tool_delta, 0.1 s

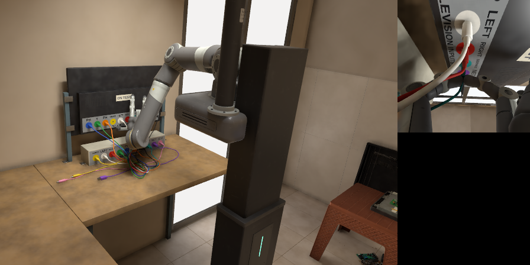R -277 493 1536, -17 0 99, 0 -100 0, 1, tips 0 -14 159, 30 126 156, 0 10 161, -30 121 160. Base. Camera 675, 3 33 94, 100 -8 0

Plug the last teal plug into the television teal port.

R504502507499500500499t500523482i500501499m500465471r500505495 B500500500
